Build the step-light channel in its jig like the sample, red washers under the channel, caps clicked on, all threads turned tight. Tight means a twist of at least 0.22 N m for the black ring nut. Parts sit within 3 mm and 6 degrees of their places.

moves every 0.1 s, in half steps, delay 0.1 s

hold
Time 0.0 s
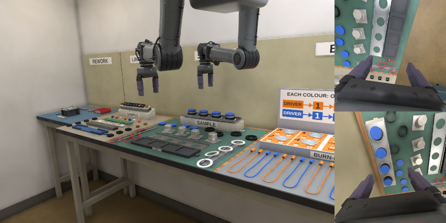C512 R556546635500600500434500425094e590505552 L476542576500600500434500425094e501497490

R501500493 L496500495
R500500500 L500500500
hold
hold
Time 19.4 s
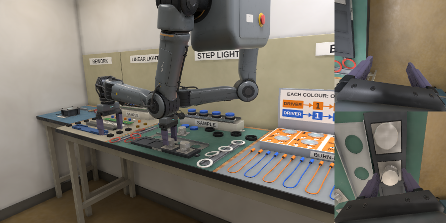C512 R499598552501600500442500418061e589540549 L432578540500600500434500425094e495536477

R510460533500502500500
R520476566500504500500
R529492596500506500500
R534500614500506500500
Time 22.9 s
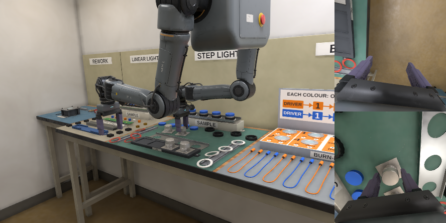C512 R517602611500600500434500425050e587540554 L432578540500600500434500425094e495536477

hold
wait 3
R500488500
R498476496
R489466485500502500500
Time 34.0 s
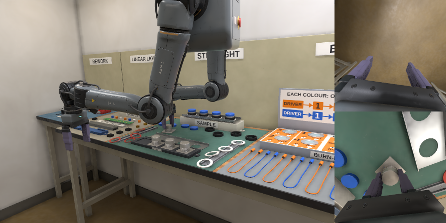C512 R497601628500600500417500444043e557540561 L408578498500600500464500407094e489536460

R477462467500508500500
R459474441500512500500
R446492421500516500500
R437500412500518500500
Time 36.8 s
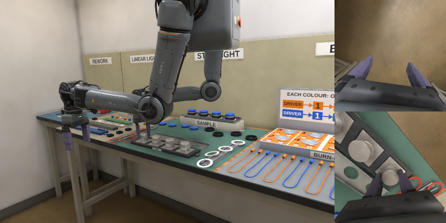C512 R464599582501600500403501476044e551540564 L408578498500600500464500407094e489536460

R498504501
hold
R500500500
hold
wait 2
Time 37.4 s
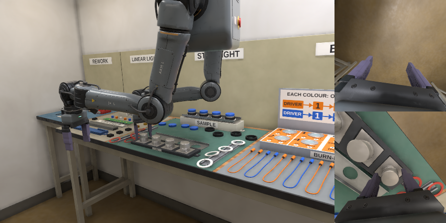C512 R464600582501600500403501476061e550540564 L408578498500600500464500407094e489536460

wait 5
R500486500
R499472503500500500519
R497464514500498500500
R494464531497492499500
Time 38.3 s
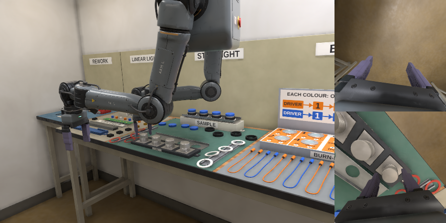C512 R464596583501600500403501476061e551540565 L408578498500600500464500407094e489536460

R484478564495484498500
R477492593492478497500
R475500613491476495500
R473500623491472495500
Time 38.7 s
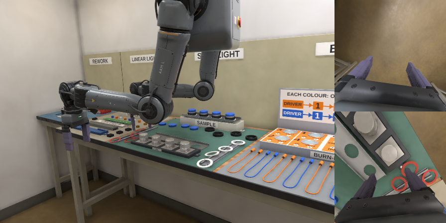C512 R461592599503600495407501463080e544539567 L408578498500600500464500407094e489536460

R473498628490470493500
R475498627492472492500
R477498621493474494500
R479500612493476494500
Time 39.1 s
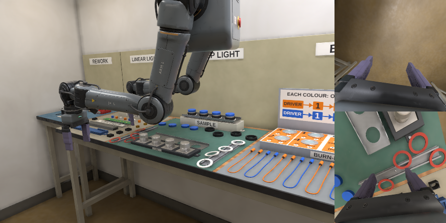C512 R455592627510599489417502444080e526533579 L408578498500600500464500407094e489536460

R483502582496482495500
R489506550498488496500
R498524520
R500534504
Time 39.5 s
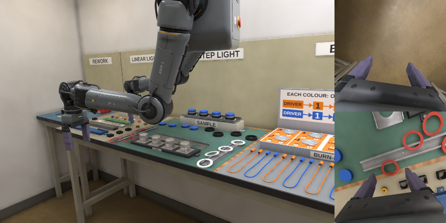C512 R452593643515598487425502434080e514522593 L408578498500600500464500407094e489536460

R499530498
R500520500
hold
R500502500
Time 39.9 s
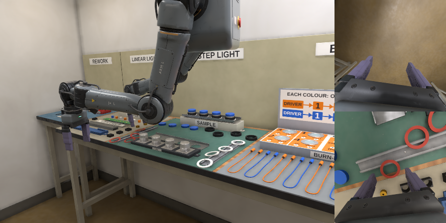C512 R452598643515598487425503434080e512520594 L408578498500600500464500407094e489536460

hold
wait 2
R501506497501500502500
R503516497502500504500
R505528496
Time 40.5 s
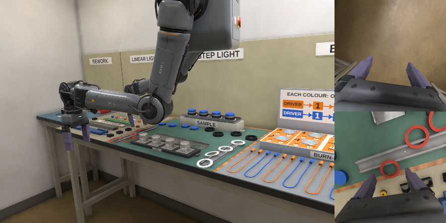C512 R452599642514598488425502434080e512521594 L408578498500600500464500407094e489536460

R505536496
R503530497
R502518499
R502508499
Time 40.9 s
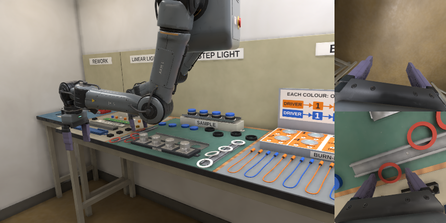C512 R453606641513598488425502434080e512521594 L408578498500600500464500407094e489536460

hold
R500500500500500500480
R500500500
hold
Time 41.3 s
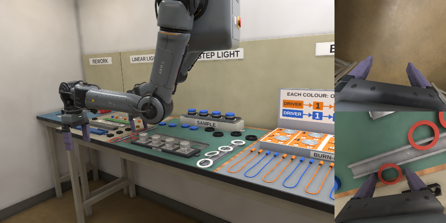C512 R453607641513598488425502434080e512520594 L408578498500600500464500407094e489536460

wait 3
R500500500500500500496
hold
hold
R500488500
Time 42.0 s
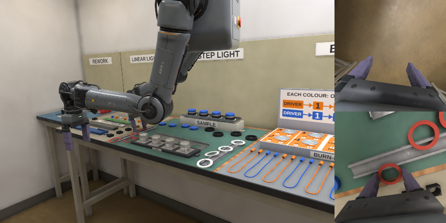C512 R453607641513598488425502434063e512520594 L408578498500600500464500407094e489536460

R501472497
R503450481
R507432462503500501500
R515442430504500505500
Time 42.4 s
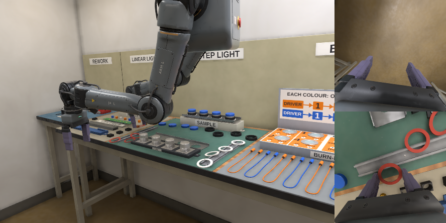C512 R453598639512599489425502434063e515524591 L408578498500600500464500407094e489536460

R520462400505500507500
R524484385505500507500
R523496383505500507500
R522502381505500507500
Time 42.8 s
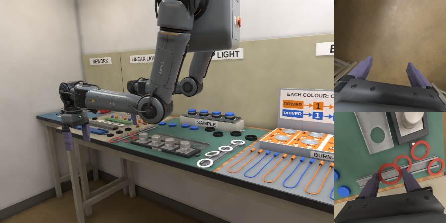C512 R458591617507600494425501434063e530535577 L408578498500600500464500407094e489536460

R523502383505500507500
R522502386505500507500
R520502395505500507500
R514502422504500505500
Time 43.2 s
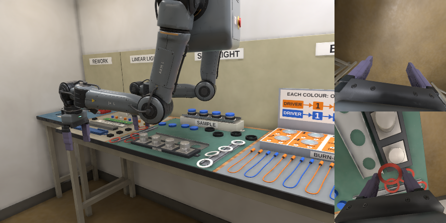C512 R462591592502600498425500434063e545540566 L408578498500600500464500407094e489536460

R510502452
R504504479501500502500
R502508495
R500508500
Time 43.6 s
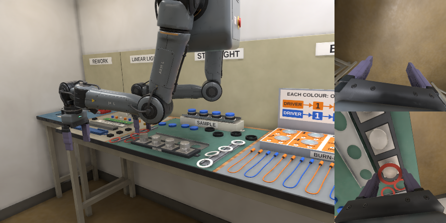C512 R464592582500600500425500434063e552540565 L408578498500600500464500407094e489536460

hold
R498502501
hold
hold
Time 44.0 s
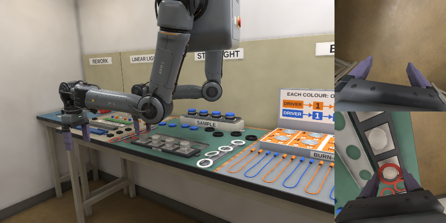C512 R464593582500600500425500434063e552540565 L408578498500600500464500407094e489536460

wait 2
R501504502
R499510503
R498522501
R500532500
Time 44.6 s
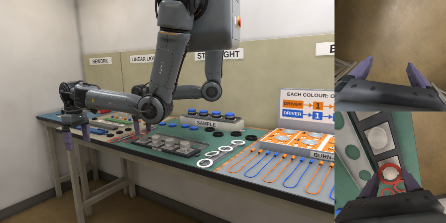C512 R464594583500600500425500434063e552540564 L408578498500600500464500407094e489536460

R502536499
R500536500
R500526500
R500514500500500500517
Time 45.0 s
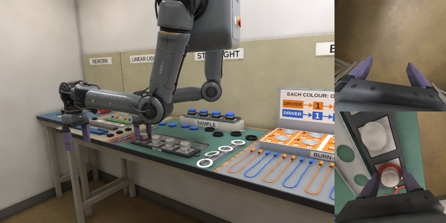C512 R464602583500600500425500434063e551540562 L408578498500600500464500407094e489536460

R500506500
hold
hold
R500500500
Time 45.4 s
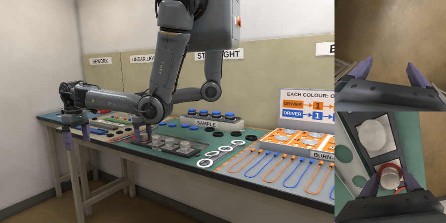C512 R464603583500600500425500434071e551540562 L408578498500600500464500407094e489536460

hold
hold
hold
R500490500
R500476500
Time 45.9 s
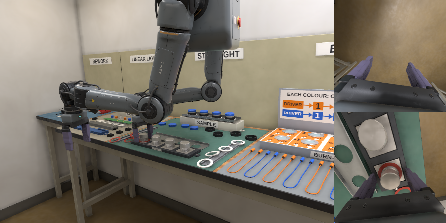C512 R464603583500600500425500434080e551540562 L408578498500600500464500407094e489536460

R498456501500498500500
R493444503499494498500
R474458509498482496500
R450478515498466495500
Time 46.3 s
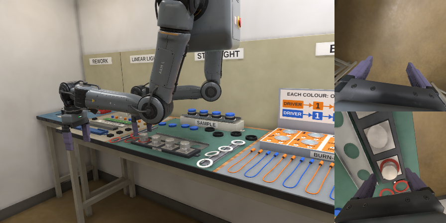C512 R463593583501600500428500431080e551540564 L408578498500600500464500407094e489536460

R423490523499448492500
R400496531500432491500
R390498537501424488500
R390500537501422488500
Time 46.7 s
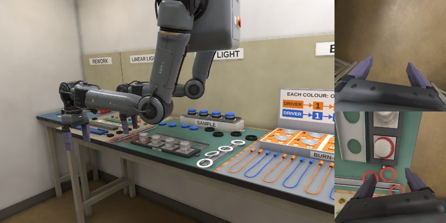C512 R444592589507600501464504407080e533537568 L408578498500600500464500407094e489536460

R397500534502428490500
R412500530504440494500
R442504521505460496500
R470512511504478498500
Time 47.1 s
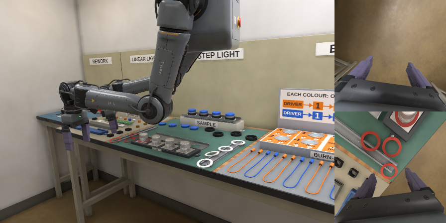C512 R423591596512599509514507401080e506523577 L408578498500600500464500407094e489536460

R489526505500490500500
R498534501
R500526500
R500516500
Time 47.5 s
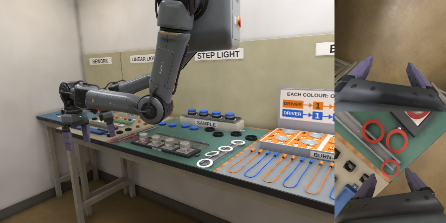C512 R421597597513599510521507402080e500517578 L408578498500600500464500407094e489536460

R500508500
hold
hold
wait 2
R500506500
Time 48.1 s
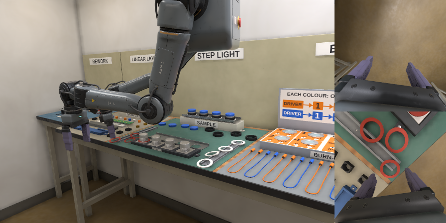C512 R421598597512599510520507402080e499517578 L408578498500600500464500407094e489536460

R501516502502500499500
R503528503
R503534503
R505530502
